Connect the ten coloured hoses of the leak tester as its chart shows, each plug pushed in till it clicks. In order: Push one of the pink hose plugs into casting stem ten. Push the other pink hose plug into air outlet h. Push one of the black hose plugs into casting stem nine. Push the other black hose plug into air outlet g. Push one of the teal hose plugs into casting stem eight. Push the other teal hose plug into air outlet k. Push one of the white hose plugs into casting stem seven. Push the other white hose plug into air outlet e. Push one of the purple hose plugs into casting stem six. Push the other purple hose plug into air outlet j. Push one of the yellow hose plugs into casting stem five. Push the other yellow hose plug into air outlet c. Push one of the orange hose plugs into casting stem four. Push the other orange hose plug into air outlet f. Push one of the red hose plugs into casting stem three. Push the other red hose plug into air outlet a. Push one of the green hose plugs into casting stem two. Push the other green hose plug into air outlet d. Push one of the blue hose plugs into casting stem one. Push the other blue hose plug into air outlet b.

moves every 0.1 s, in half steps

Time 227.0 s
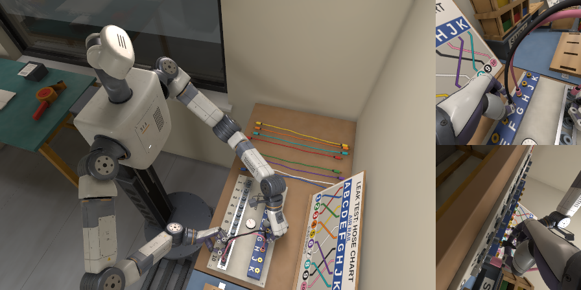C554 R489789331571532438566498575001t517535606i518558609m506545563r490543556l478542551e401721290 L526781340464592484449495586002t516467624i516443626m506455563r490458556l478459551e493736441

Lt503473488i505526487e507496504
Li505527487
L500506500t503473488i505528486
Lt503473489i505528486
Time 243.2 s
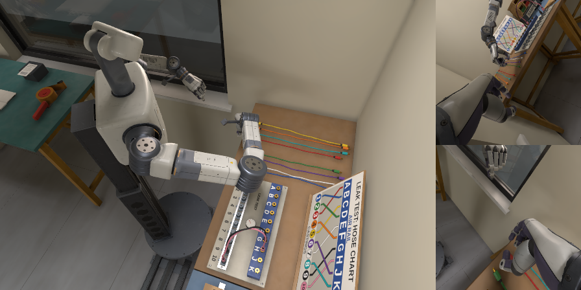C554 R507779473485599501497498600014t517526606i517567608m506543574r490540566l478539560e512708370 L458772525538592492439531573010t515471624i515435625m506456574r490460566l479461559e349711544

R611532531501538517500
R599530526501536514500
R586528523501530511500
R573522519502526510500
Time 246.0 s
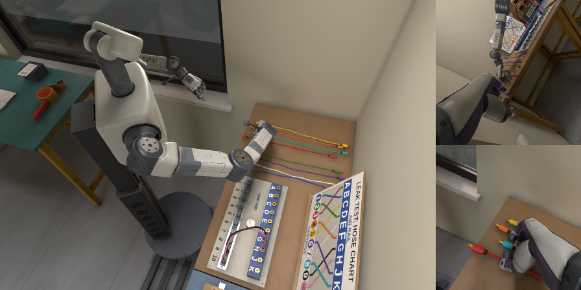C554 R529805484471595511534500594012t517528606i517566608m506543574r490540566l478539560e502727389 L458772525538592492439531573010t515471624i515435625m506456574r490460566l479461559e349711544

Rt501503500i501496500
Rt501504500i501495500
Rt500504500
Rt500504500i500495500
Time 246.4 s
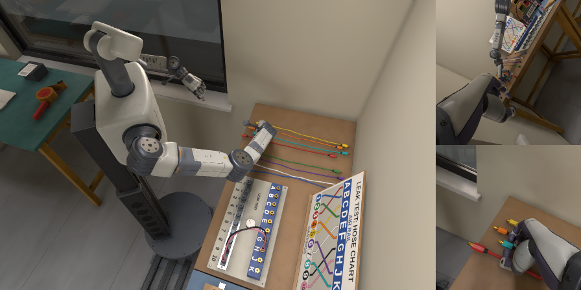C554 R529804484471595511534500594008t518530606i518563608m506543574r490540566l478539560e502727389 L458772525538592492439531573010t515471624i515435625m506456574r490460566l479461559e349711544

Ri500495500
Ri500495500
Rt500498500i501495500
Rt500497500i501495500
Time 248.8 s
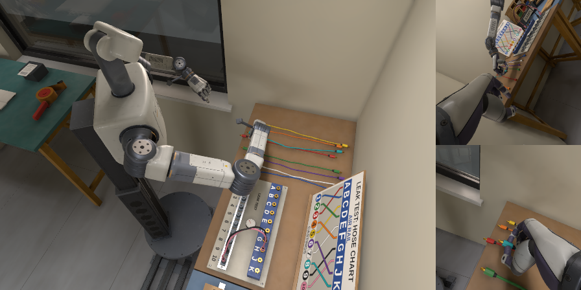C554 R523788469472595513542500591001t518535606i518557608m506545563r490542556l478542551e505713367 L466772520538592489446532578010t515471624i515435625m506456574r490460566l479461559e360711548

B500500433
B500500435
B500500444
B500500457
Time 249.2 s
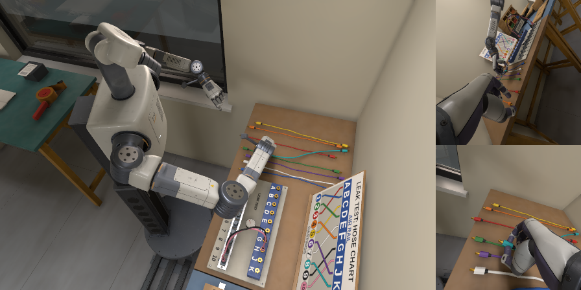C554 R529788445475595518558500582001t518535606i518557608m506545563r490542556l478542551e493713348 L483772506535592483461531586010t515471624i515435625m506456574r490460566l479461559e383711553

R499500502 B500500474
hold
hold
hold
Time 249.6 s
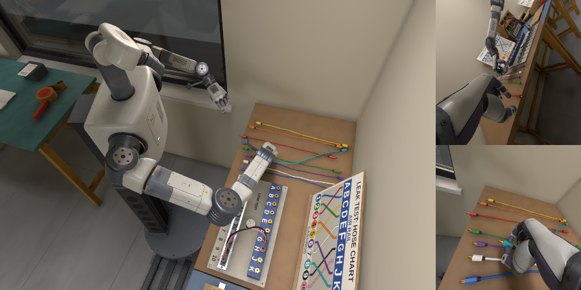C554 R530788439476595519561500579001t518535606i518557608m506545563r490542556l478542551e489713344 L486772502534592481465531588010t515471624i515435625m506456574r490460566l479461559e389711554

hold
hold
hold
hold
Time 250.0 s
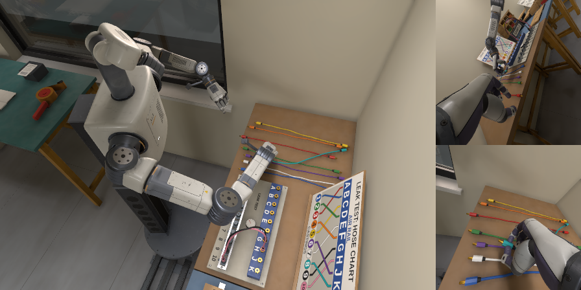C554 R530788439475595519561500579001t518535606i518557608m506545563r490542556l478542551e490713344 L486772502534592481465531588010t515471624i515435625m506456574r490460566l479461559e389711554

R498484496499496492500 L514500496500498503500t500504500i500496500e513510501
R498466490499490483500 L531500490499496504500e529516504
R499448480498484475500 L547498483500492506500e553506515
R497440476498480469500 L557500478501490508500e573488527
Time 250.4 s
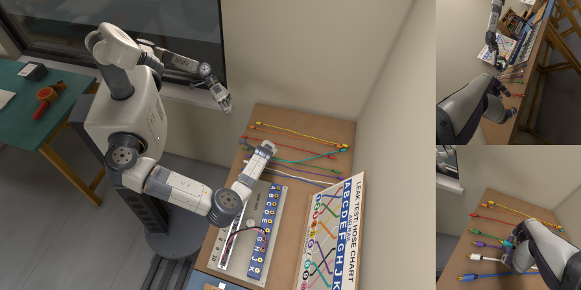C554 R530782438484597517556495583001t518535606i518557608m506545563r490542556l478542551e490709340 L491772500532593481462531587015t515475624i515432625m506456574r490460566l479461559e394713555

R497432473496478465500 L568500474501488508500e593474531
R496428475496476465500 L575498473499488510500
R498430475496476465500 L575498475499488510500e596488515
R498434475496478465500 L575498475499488510500e575530494
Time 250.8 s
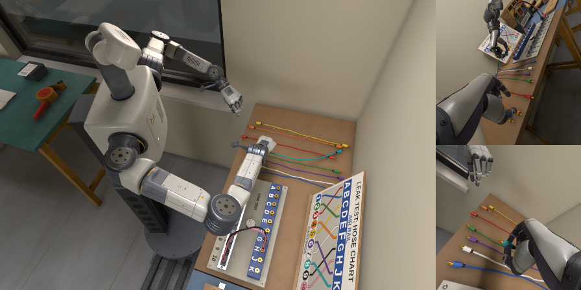C554 R530769432505599514540485590001t518535606i518557608m506545563r490542556l478542551e489701331 L505772495527595484453528584016t515475624i515432625m506456574r490460566l479461559e413708560

R497434473498478463500 L575498473501486508500e560560478
R494436473498478463500 L576498471501486508500e559570469
R494442473499476465500 L575498473501488508500e563566465
R497446473496476465500 L579498471499488510500e567562460
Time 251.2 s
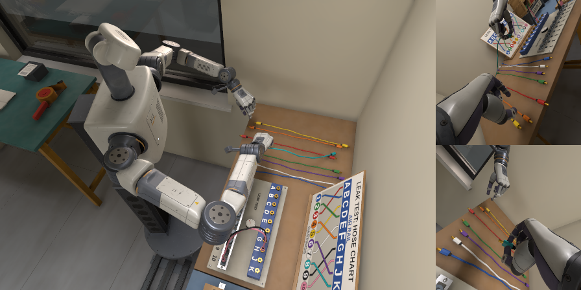C554 R530756427528595515521479595001t518535606i518557608m506545563r490542556l478542551e485694322 L519772490522596486444524579016t515475624i515432625m506456574r490460566l479461559e425721555

R500452473496478465500 L579498471499488510500
R500458473496478465500 L578500472499486510500
R495462472498478463500 L576498474499488510500
R495464472498476463500 L575498473501488508500
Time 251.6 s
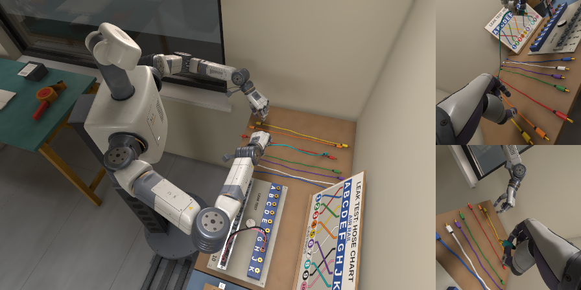C554 R531747422547586519501478598001t518535606i518557608m506545563r490542556l478542551e481689315 L534772485516598487436521574016t515475624i515432625m506456574r490460566l479461559e439730546

R495470472498476463500 L576498471501488508500
R501474472496478465500 L576500471502486510500
R500478470496478465500 L578498472501486511500
R501476472496478465500 L576498474499488510500
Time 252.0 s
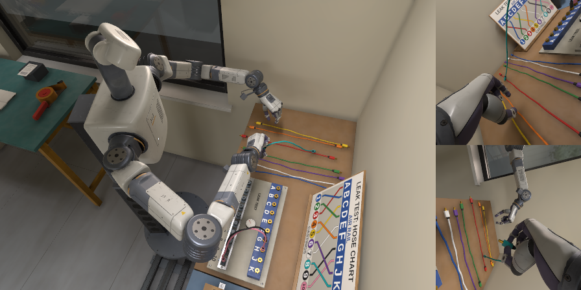C554 R531741417563573526481482597001t518535606i518557608m506545563r490542556l478542551e476684309 L549772480510599488429515568016t515475624i515432625m506456574r490460566l479461559e454735536

R498478472498476463500 L573498474501488508500
R498478472498476463500 L571500474501488508500
R498478472498478466500 L565498477501488508500
R500480473498480466500 L558500479500490506500
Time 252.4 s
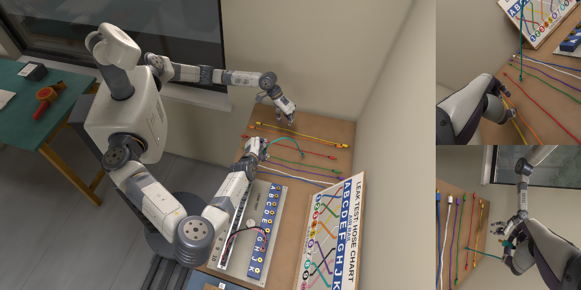C554 R531736412575556536463491592001t518535606i518557608m506545563r490542556l478542551e472677305 L563772475504599488423511563016t515475624i515432625m506456574r490460566l479461559e467734525

R500486476498480469500 L550498483500492506500
R500494479497482473500 L543500485500492506500
R502506483497486479500 L539500486500494506500
R502520489499490483500 L533500489500494503500
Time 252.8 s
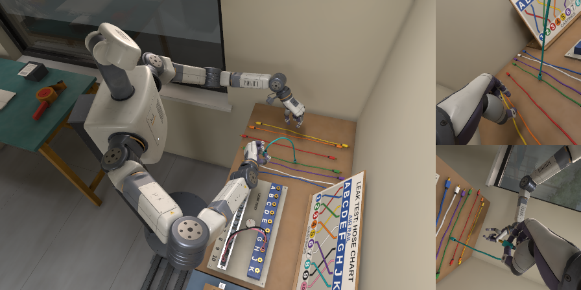C554 R531734408579542544451500587001t518535606i518557608m506545563r490542556l478542551e470673303 L572772472500599488419507558016t515475624i515432625m506456574r490460566l479461559e476732517

R501518493 L521500494
R501508496
L500500500
hold
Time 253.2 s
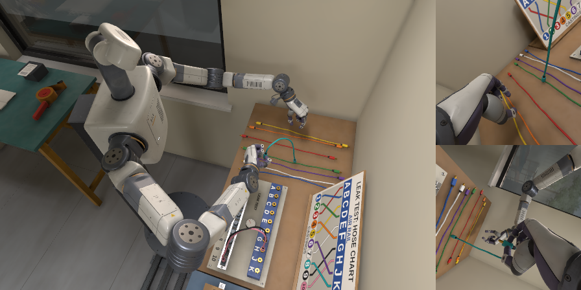C554 R532736407580539546449502586001t518535606i518557608m506545563r490542556l478542551e469675303 L574772471500599488418507557016t515475624i515432625m506456574r490460566l479461559e478731515

hold
hold
hold
L504510471502500501500
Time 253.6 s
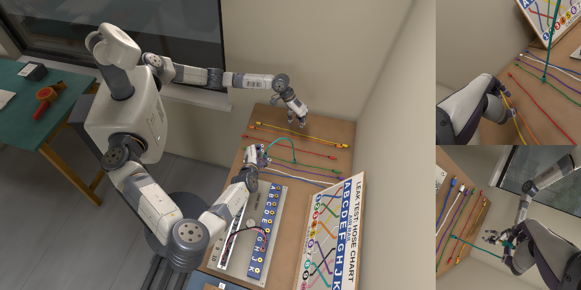C554 R532736407580539546449502586001t518535606i518557608m506545563r490542556l478542551e469675303 L574772471500599488418507557016t515475624i515432625m506456574r490460566l479461559e478731515

L505520443
L509530414502500504500
L510534410
L508538409502498504500
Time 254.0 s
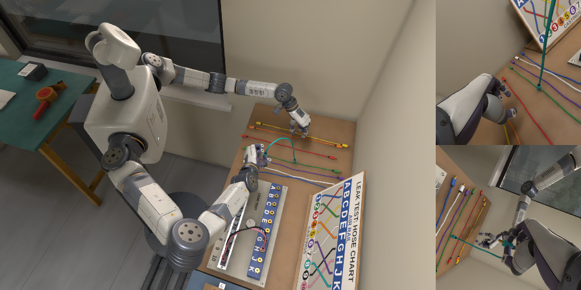C554 R531736407580539546449502586001t518535606i518557608m506545563r490542556l478542551e469675303 L576777457498599489418505557016t515475624i515432625m506456574r490460566l479461559e482732506

L503540420503498503500
L496546438
L490552454
L484554467500500500500
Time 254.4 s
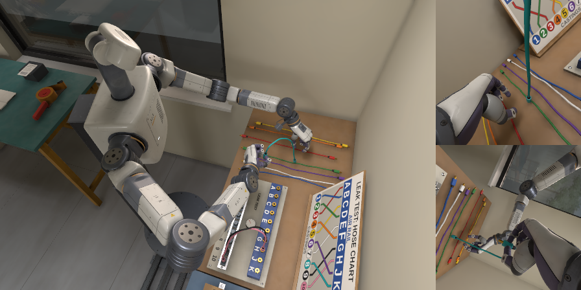C554 R531736407580539546449502586001t518535606i518557608m506545563r490542556l478542551e469675303 L575786444497600491418503557016t515475624i515432625m506456574r490460566l479461559e483734496

L483546471
L483534474
L483526474
L486516477
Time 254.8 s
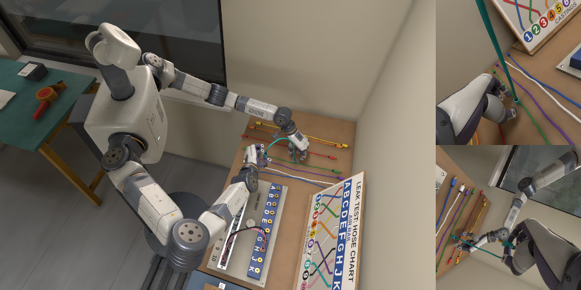C554 R531736407580539546449502586001t518535606i518557608m506545563r490542556l478542551e469675303 L572793439497599490418503557016t515475624i515432625m506456574r490460566l479461559e481738493

L488512484
L492506491
hold
hold
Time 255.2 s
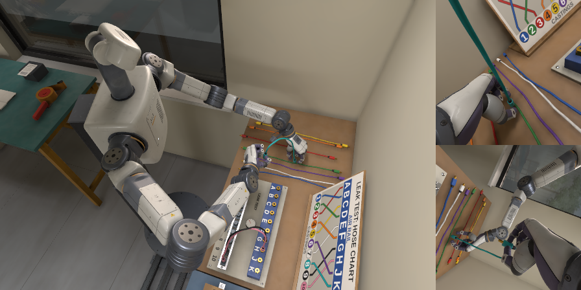C554 R531736407580539546449502586001t518535606i518557608m506545563r490542556l478542551e469675303 L570795436497599490418503557016t515475624i515432625m506456574r490460566l479461559e480739492

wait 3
Rt502525482i506474479r500501499
L502498501
hold
hold
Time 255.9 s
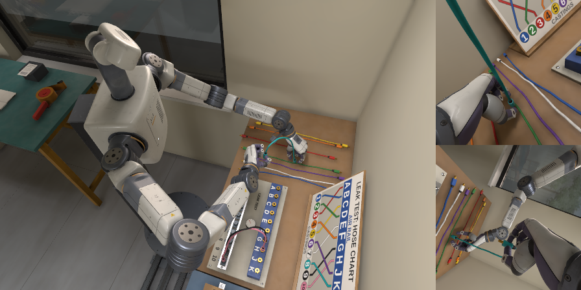C554 R531736407580539546449502586001t518536606i519557608m506545563r490543555l478542551e469675303 L571795437497599490418503557016t515475624i515432625m506456574r490460566l479461559e480739492

hold
hold
L497502500505500494500t500494500i500504500
L496504499508500488500
Li500504500
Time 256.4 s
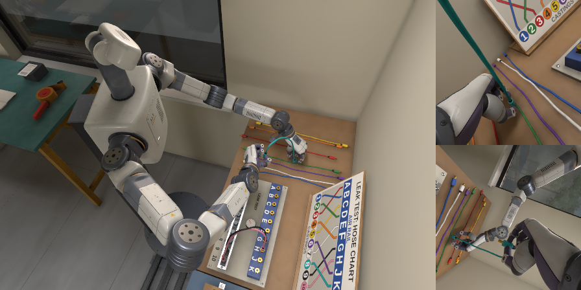C554 R532736407580539546449502586001t518536606i519557608m506545563r490543555l478542551e469675303 L570795437500600493418504557011t515471624i515434625m506456574r490460566l479461559e479740493

Lt500496500i500504500
Lt500496500i500504500
Lt500496500i500505500
Lt500496500i500505500
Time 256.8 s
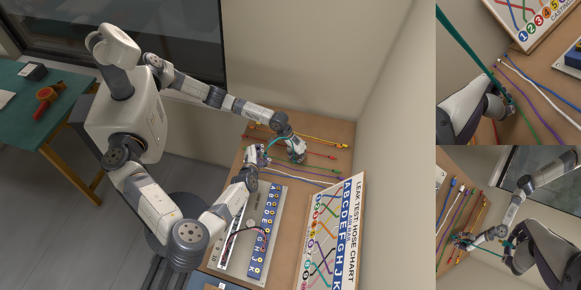C554 R531736407580539546449502586001t518536606i519557608m506545563r490543555l478542551e469675303 L570795437502600494418505557004t515467624i515438625m506456574r490460566l479461559e479740493

Lt500499500i500501500
Lt501496498i501504498
R499502502 L500496500t501491497i502508497m500500497r500500497l500500498
R495512512501502498500 L500476500t501490497i502510497l501500497
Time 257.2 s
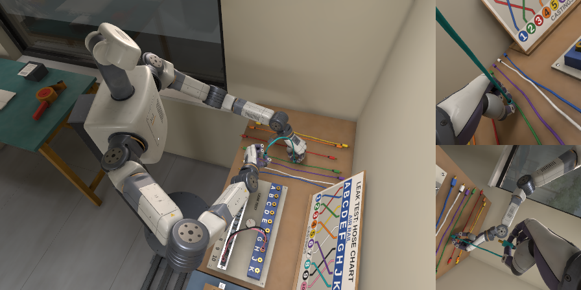C554 R531736407580539546449502586001t518536606i519557608m506545563r490543555l478542551e470675303 L570795437502600494418505557002t515466624i516440625m506456574r490460565l479461559e479740493

R493522523503506497500 L500450500m500500497r500500497
R489532533502510494500 L500422500499498502500m500500497r500500497l501499497
R485536538502512494500 L500406497497498503500t500493498i500506498m500500497
R483542541502512494500 L501394496493494505500t500494498i500505498m500500497r500500497l500500498e518472522
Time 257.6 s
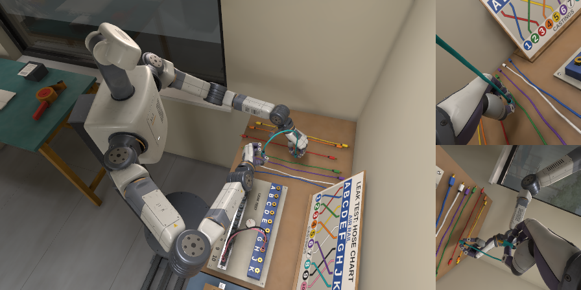C554 R530741412583537543453502588001t518536606i519557608m506545563r490543555l478542551e467695302 L570784437501600493417505556002t515465624i516440625m506456570r491460561l479461556e480738497

R483544544504514495500e466648523 L503388497492492506500m500500497r500500497l500500498
R484546545505514494500 L503392497489490509500m500500497r499499498
R483546549505516494500 L504396495482484514500t501495499m500500497l500499499
R482548548504516493500 L502408494477480517500r499498499l500499499
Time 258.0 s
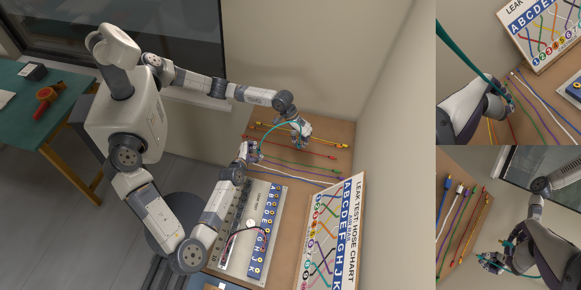C554 R527750421588533535463501593001t518536606i519557608m506545563r490543555l478542551e461722308 L571761435497599485413504549002t515465624i516440625m507456566r490460558l479460553e484732499

R483544546504514493500 L504434493474478517500
R486542541502512494500 L502462494477480517500
R487536536504512495500 L502480494481482515500
R489528530503510497500 L502486494484486512500
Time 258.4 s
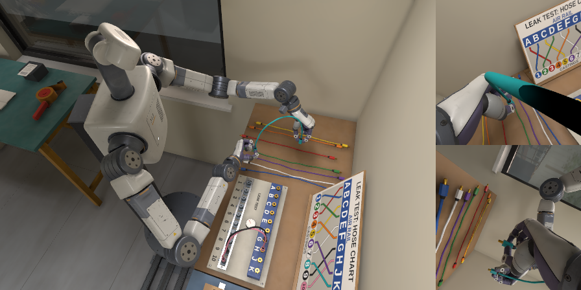C554 R524758429592529528471501596001t518536606i519557608m506545563r490543555l478542551e452741319 L571751434489594469407501536002t515465624i516440625m507456565r490458558l478459553e486730498

R493516517 L503492497
hold
L500500500
hold
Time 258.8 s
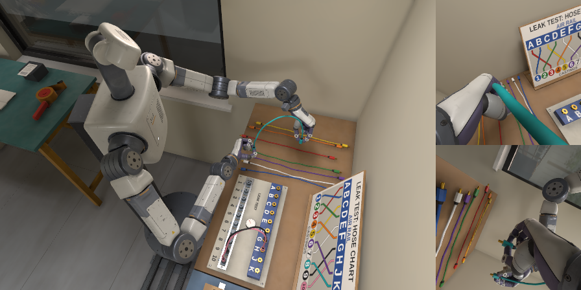C554 R523760431593528525473500596001t518536606i519557608m506545563r490543555l478542551e449745322 L571750433487593465406500533002t515465624i516440625m507456565r490458558l478459553e486730497

hold
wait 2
R500500503
hold
hold
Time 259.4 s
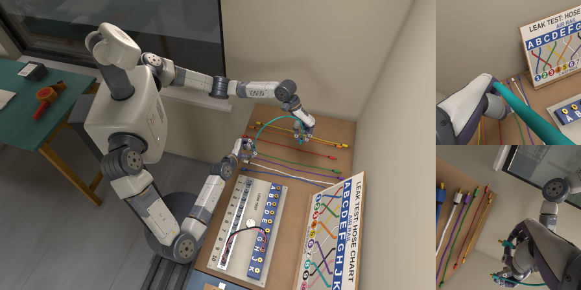C554 R523760431593528526473500596001t518536606i519557608m506545563r490543555l478542551e450745323 L571750433487593465406500533002t515465624i516440625m507456565r490458558l478459553e486730497

hold
B500500499
B500500493
B500500482
B500500469
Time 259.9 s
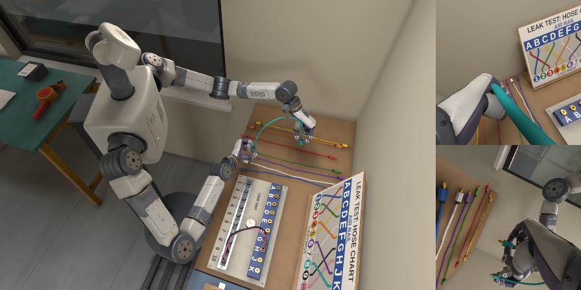C554 R523760429593528523475500597001t518536606i519557608m506545563r490543555l478542551e447745322 L571750430487593465406500535002t515465624i516440625m507456565r490458558l478459553e487730496

B500500457
B500500447
B500500438
B500500430
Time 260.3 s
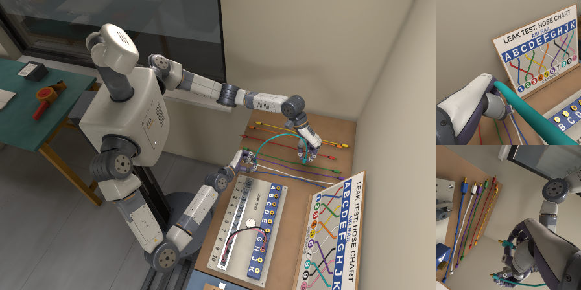C554 R523760411596528510490500599001t518536606i519557608m506545563r490543555l478542551e432745315 L570750404482593467413500549002t515465624i516440625m507456565r490458558l478459553e497730482

B500500425
B500500422
B500500419
B500500418
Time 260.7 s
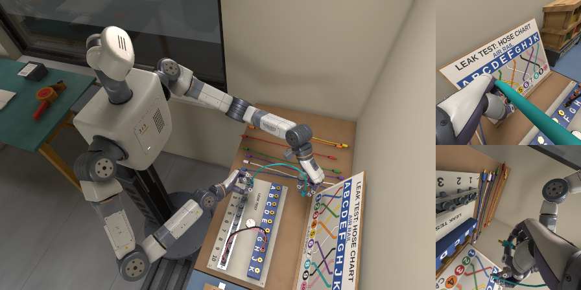C554 R517760383595528489512500599001t518536606i519557608m506545563r490543555l478542551e408745311 L562750367475593472425500567002t515465624i516440625m507456565r490458558l478459553e507730459

B500500418
B500500423
B500500428
B500500435
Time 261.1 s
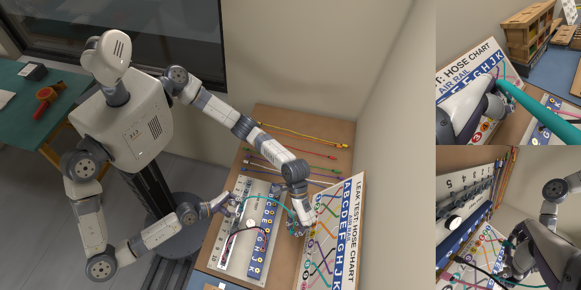C554 R506760361591528470531500595001t518536606i519557608m506545563r490543555l478542551e382745311 L547750336470593478440500580002t515465624i516440625m507456565r490458558l478459553e512730434

B500500443
B500500453
B500500463
B500500476
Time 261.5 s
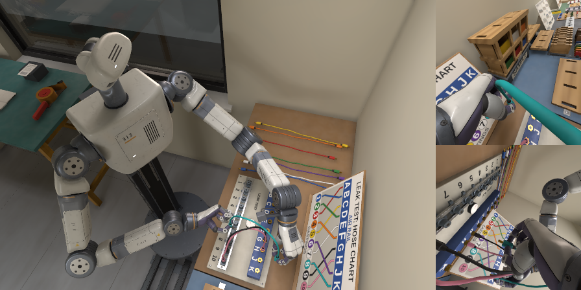C554 R494760343585528455547500588001t518536606i519557608m506545563r490543555l478542551e366745315 L530750312467593483454500589002t515465624i516440625m507456565r490458558l478459553e513730417

Lt502494498i501505499 B500500488
hold
hold
hold
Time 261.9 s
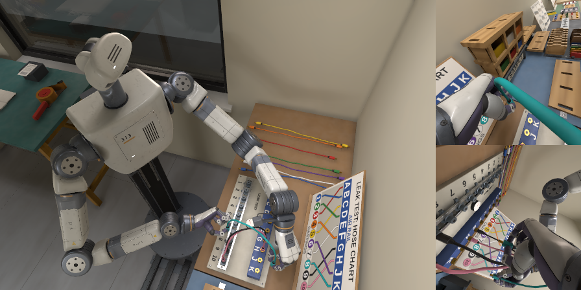C554 R493760342584528453549500587001t518536606i519557608m506545563r490543555l478542551e364745316 L528750309466593484456500590002t516465624i516439625m507456565r490458558l478459553e513730415

hold
hold
R500520500500508500500 L496512499500516500500
R500540500500516500500 L493524499500534500500
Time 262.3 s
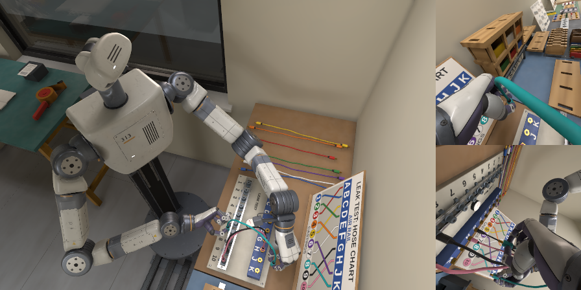C554 R493761341583528452550500587001t518536606i519557608m506545563r490543555l478542551e364746317 L528750309466593485459500591002t516465624i516439625m507456565r490458558l478459553e513730415

R499556502500522500500 L490534496500546500500
R498552499500522500500 L490536496500550500500t500495499
R497550500500520500500 L488536495500550500500t500494498i501507498
R497548497500516500500 L487536497500546500500t500492498i501509498m500499499r500499499l500499499
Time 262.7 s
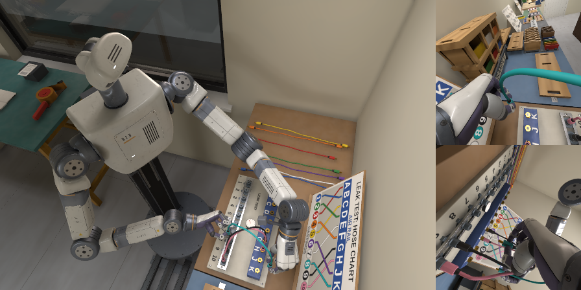C554 R492771341576528441561500579001t518536606i519557608m506545563r490543555l478542551e361757333 L526757309463593497490500599002t516465624i516440625m507456565r490458558l478459553e512727409

R498546499500512500500 L479538500500540500500t501490497i501510497
R501540498 L471544506500532500500t501489496i501511496
R503536500500504500500 L464550511500520500500t502488496i502512495m500500499r500499499l500500499
R503532500 L464556514t501492498i501508498
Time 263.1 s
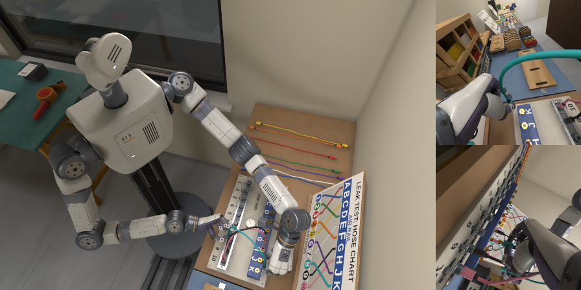C554 R492780340572528437566500575001t518536606i519557608m506545563r490543555l478542551e361761342 L520766310463593505512500599001t516464624i516441625m507455564r490457557l478458552e509726405

R504528501 L472554510t501496499i501505499
R503524500 L485550505m500500501r500501501l501500501
R503518500 L493540502t500495499
R501514498 L497532500
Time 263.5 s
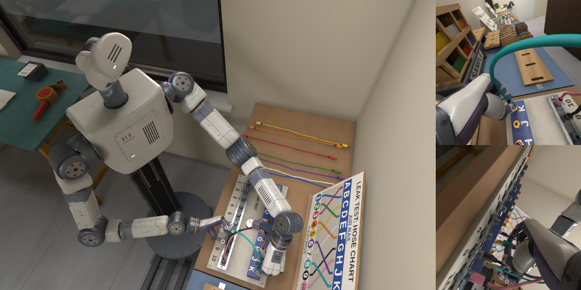C554 R493784340572528436566500575001t518536606i519557608m506545563r490543555l478542551e361762345 L516776312463593505513500599002t516465624i516440626m507455564r490458557l478459552e506731407

R501508498 L500518500
hold
hold
Lt501494498i501507498m500501501
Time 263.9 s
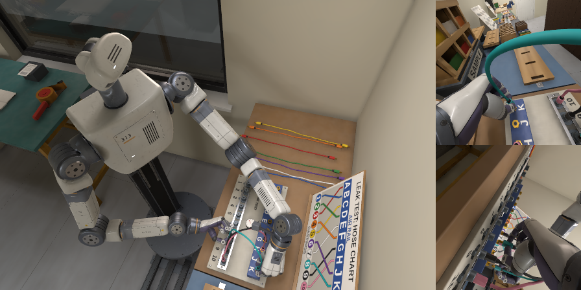C554 R493785340572528436566500575001t518536606i519557608m506545563r490543555l478542551e362762345 L516778312463593505513500599002t515465624i516440626m507455564r490458557l478458552e506732407

hold
hold
R500506500 L502506501
R502512501 L504510501
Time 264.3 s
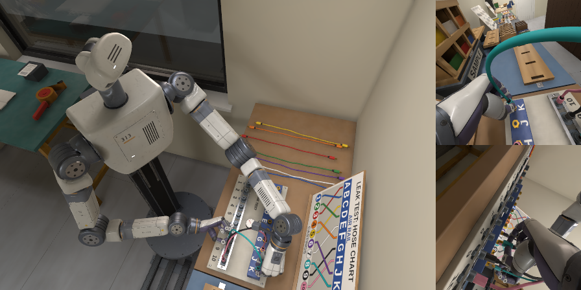C554 R493786340572528436566500575001t518536606i519557608m506545563r490543555l478542551e362762345 L516778312463593505513500599001t516464624i516440626m507456565r490458557l478458552e506732407

R502512501 L503512500
R503508500500500497500 L503506500
R500510497501500493500 L501508498
R496514499501500487500 L500510500498500499500
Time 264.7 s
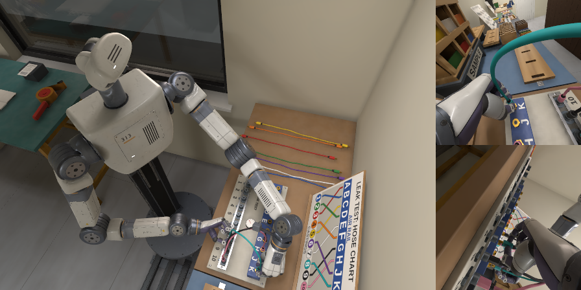C554 R493788340573527437566499575001t518536606i519557608m506545563r490543555l478542551e362763348 L517780312463593505513500599001t516464624i516440626m507456565r490458557l478458552e505732406

R496512502499500489500 L495510503495500488500
R496508502500500494500 L489506506491500474500
L489504506491500476500
R501504498 Lt500495499
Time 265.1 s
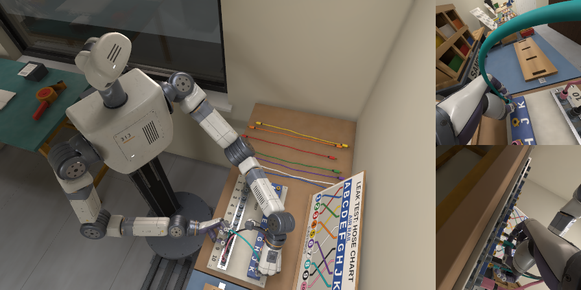C554 R492789341574523437566495575001t517536606i519558608m506545563r490543555l478542551e361764352 L516781312475597501513503599000t516463624i516442625m507456565r490458557l478458552e505736411

Lt500494499i501507498
Lt500495499i501505498
Lt500494498i501507498
L498502499501500496500t501487495i502513495
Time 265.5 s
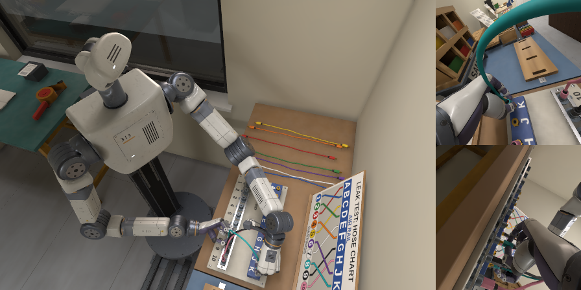C554 R492789340574523437566495575001t517536606i519558608m506545563r490543555l478542551e361764352 L516781312475597500513503599000t516463624i517442625m507456565r490458557l478458552e505737412

L494504498503500487500t501483494i502517494
L493504499505500486500t501483494i502517493m500499499r500499499
L496504499504500490500t502481493i503519492l500500499
Lt501481491i503518491m500499499
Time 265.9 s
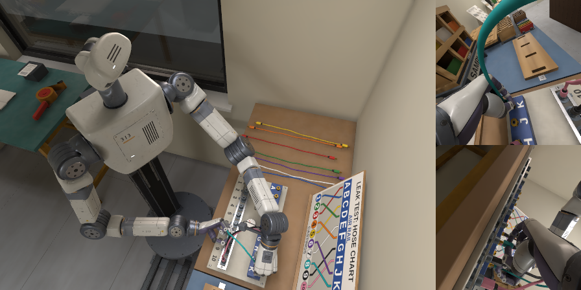C554 R492789340574523437566495575001t517536606i519558608m506545563r490543555l478542551e361764352 L514782312482598503513500599000t517458622i517448623m507455564r490457557l478458552e505737412

Rt505525482 Lt502478489i504521489m500500499
Lt498501502i498498502m499502511r500503509l501502508
Lt498507502i498498502
R501504498 Li499500502r500502508
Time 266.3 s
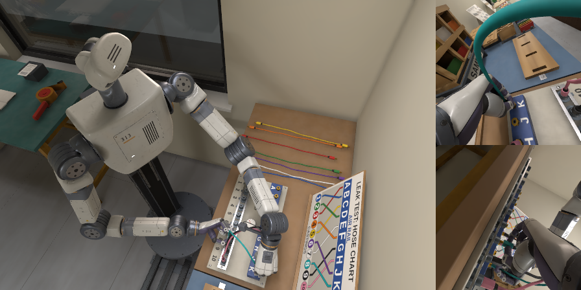C554 R492789340574523437566495575001t517536606i519557608m506545563r490543555l478542551e361764352 L515782312483599503513500599000t515459624i516446625m506457572r490460563l479461557e505737412

R500510497502500501500 L500506500i501504500
R500516494 L500512503i501505499
R500516494 L500512503i501506498
L500508500t502485495i502514494m500499499r500500499l500500499
